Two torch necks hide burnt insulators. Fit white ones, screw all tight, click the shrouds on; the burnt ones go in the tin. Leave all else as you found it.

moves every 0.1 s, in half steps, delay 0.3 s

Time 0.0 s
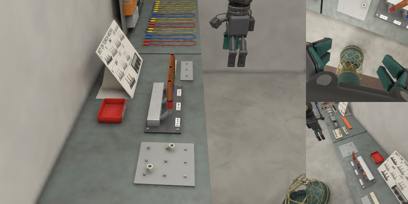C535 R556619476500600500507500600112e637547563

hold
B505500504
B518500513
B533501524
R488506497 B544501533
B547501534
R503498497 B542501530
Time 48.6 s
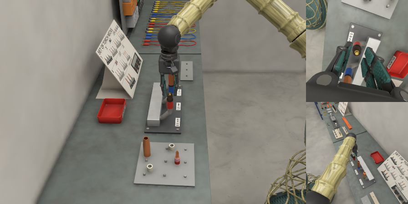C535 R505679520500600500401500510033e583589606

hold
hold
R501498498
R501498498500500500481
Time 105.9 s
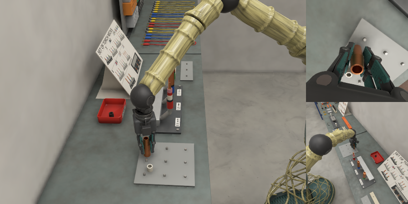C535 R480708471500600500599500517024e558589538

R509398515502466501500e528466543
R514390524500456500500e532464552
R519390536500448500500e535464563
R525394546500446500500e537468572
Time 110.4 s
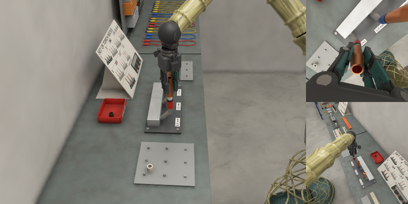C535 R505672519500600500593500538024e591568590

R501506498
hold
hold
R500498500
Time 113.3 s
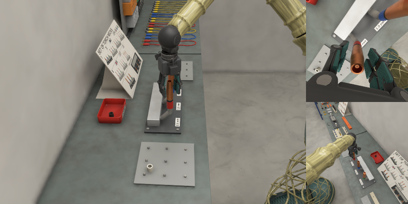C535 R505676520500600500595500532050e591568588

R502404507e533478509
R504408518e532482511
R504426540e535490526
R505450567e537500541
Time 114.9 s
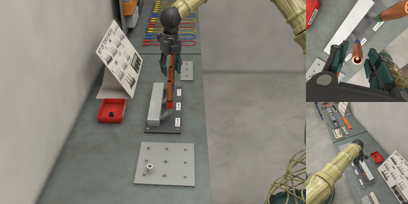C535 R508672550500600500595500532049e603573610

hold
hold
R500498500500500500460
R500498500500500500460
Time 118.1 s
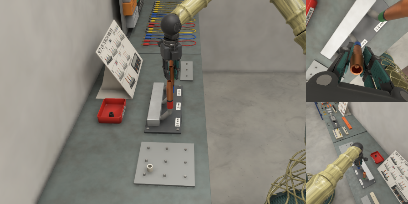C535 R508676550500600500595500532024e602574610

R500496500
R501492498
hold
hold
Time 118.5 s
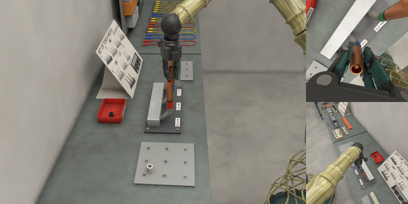C535 R508676550500600500595500532024e603574610

R501496498500500500525
R501498498
hold
R500502500
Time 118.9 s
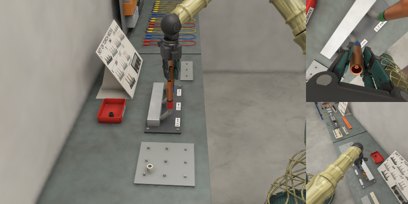C535 R508676550499600500595501532028e603574610

hold
hold
R501500498
hold
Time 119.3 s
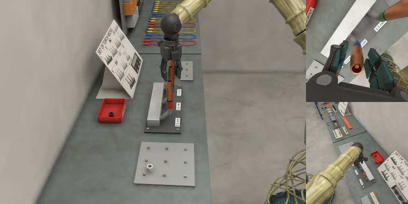C535 R508676550500600500595500532050e603574610

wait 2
R500482500
R500462500e512494503
R501434498e520488501
R502414501e525480498
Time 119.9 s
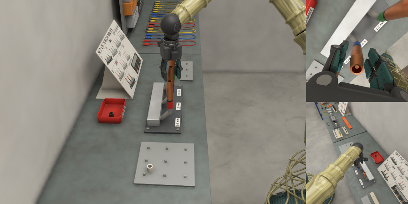C535 R508676550500600500595500532050e603574610

R502404507e530478497
R504408518e530482504
R506430541501500498500e533494517
R507452568e536506530
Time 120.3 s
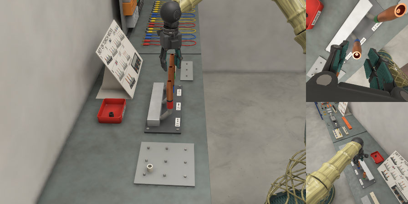C535 R508658551499600500595501532050e609570610

R511480592e538520545
R512502603e538528553
R511528590e528532549
R507550566e515532537
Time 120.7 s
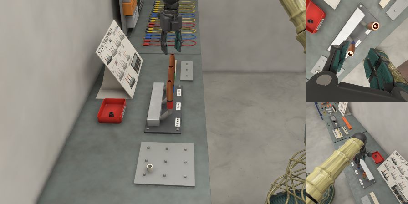C535 R510646564500600500595500532050e616571617

R503576536e499530527
R502592515e487528519
R501594504e482524512
R500580500e483522508
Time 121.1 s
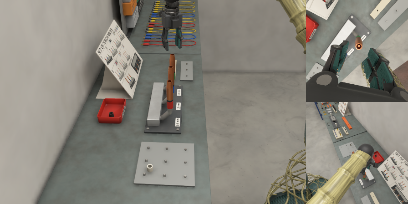C535 R511657579500600500595500532050e620578626

R501558498e486518507
R501536496
R501518498
hold
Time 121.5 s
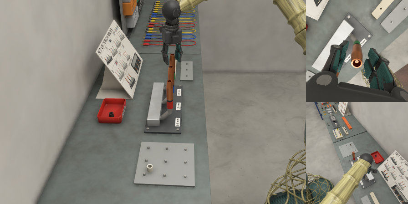C535 R511674580500600500595500532050e616583628

hold
hold
hold
R501498498500500500460
R501498498500500500460
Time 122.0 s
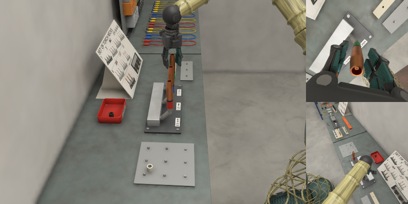C535 R511676580500600500595500532050e615583628

R501498498500500500460
R501498498500500500468
R501500498
hold
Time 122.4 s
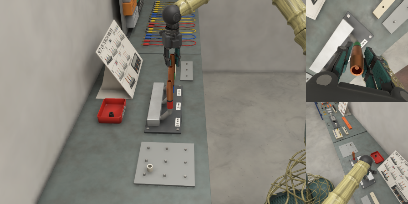C535 R511676580500600500595500532025e615583628

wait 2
R501490498
R501478498
R501470498
R501474498
R501484498
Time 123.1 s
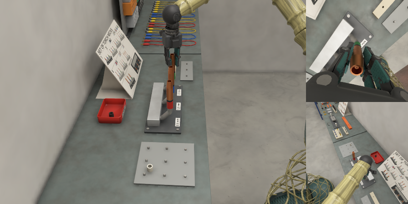C535 R511674580500600500595500532024e616582628

hold
hold
R500480500
R500462500e510494501
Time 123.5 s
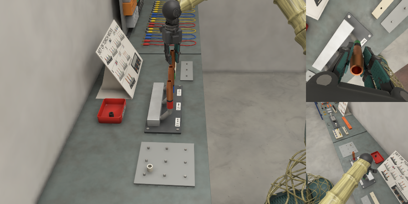C535 R511671580500600500595500532024e617581627

R501444498e513492499
R502436499e514486495
R501424496e515478490
R501418490e512474485
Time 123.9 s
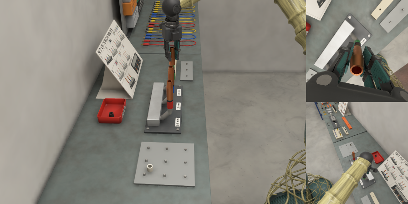C535 R511664580500600500595500532024e619580627

R500424467e503470474
R499436442500502500500e493464463
R497454410e480460449
R497468387500504500500e471458438
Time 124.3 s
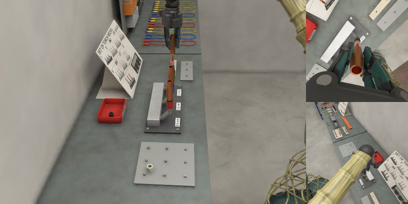C535 R511648577500600500595500532024e621575624

R496484375500504500500e463462435
R496494373500504500500e460466432
R496504375500504500500e458470431
R496508375498504499500e459474429
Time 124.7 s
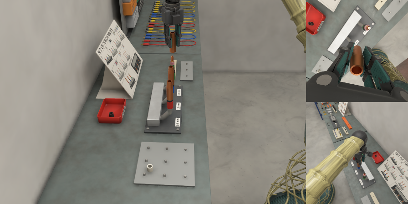C535 R511641555500600500596500529024e616566611

R496514375498504499500e457478427
R495520377498504501500e458482425
R497528379498504501500e456486424
R496538381498504501500e454490424
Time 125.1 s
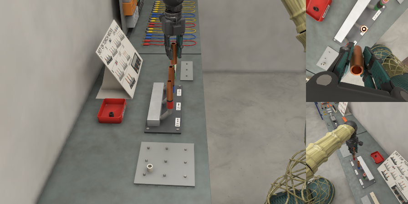C535 R510642528501600501596499526024e607560594

R495552385498504499500e450498423
R495564393498506499500e450504425
R496578406e449512429
R497588417498504501500e449518435
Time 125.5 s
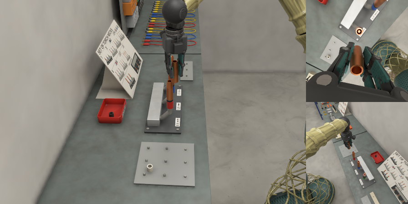C535 R510650502500600501597499523024e597557577

R499602432498504501500e447524441
R498610444499504502500e448530445
R499616458499504502500e448536453
R499618471498504499500e449538458
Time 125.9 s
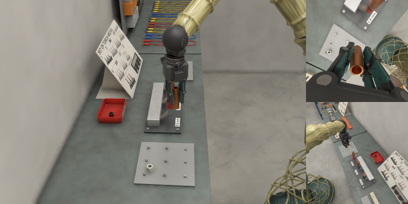C535 R510666486501600500598499521024e589559564

R500614484e453538465
R500604492499502502500e458538472
R501580498499502502500
R500554500
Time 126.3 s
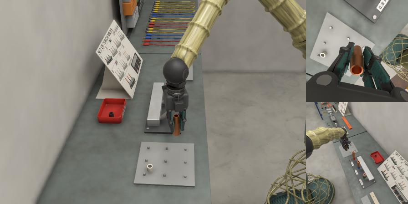C535 R509694477501600500598499518024e575569551

R501534502
R501520502
R499510502
R500502500
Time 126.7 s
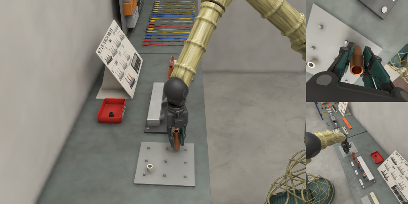C535 R509708476500600500599500517024e570574547

hold
hold
R500502500500500500517
R500500500
hold
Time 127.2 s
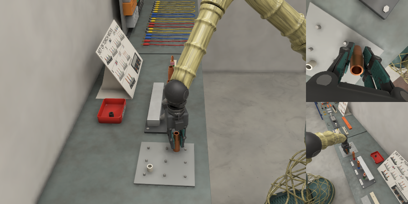C535 R509709477500600500599500517024e570574547

hold
R500498500
hold
hold
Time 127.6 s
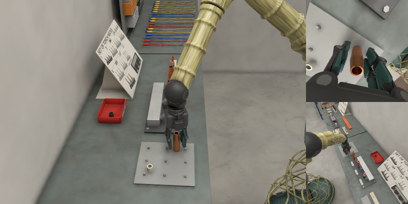C535 R509709477500600500599500517041e570574547

hold
R500482500
R500462500e515486514
R501432498e525476521
R502410501e535466524
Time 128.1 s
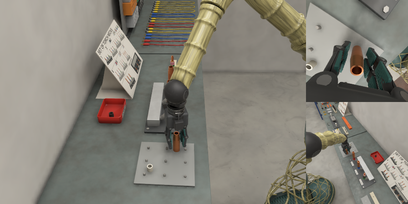C535 R509707477500600500599500517042e570573547

R501392504e543458526
R501382513500504500500e548458531
R500384531500510500500e554460539
R501392552500514500500e556462546
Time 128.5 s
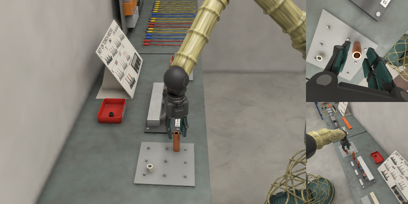C535 R509692477500600500599500517042e575569551

R501404573501520498500e558466553
R504416588501524498500e557470557
R504434602502526499500e558478563
R504446609502526499500e555482564
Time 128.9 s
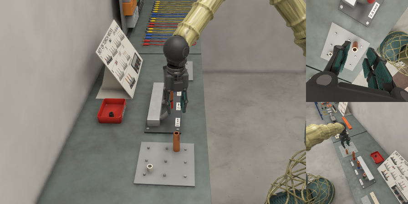C535 R509666487500600499600500507041e589558562

R504458617501526498500e554488564
R504466619500526500500e554492562
R503474621502526501500e550498561
R503478623502526499500e547500558
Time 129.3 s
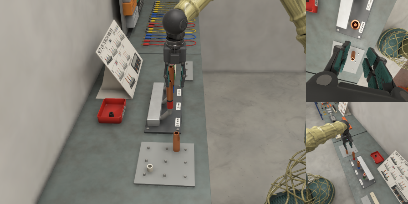C535 R510653510500600499599500488042e601554577

R503484623502526499500e545502555
R505490623502526501500e542506552
R504494625502526501500e541508550
R504500625502524501500e537510547
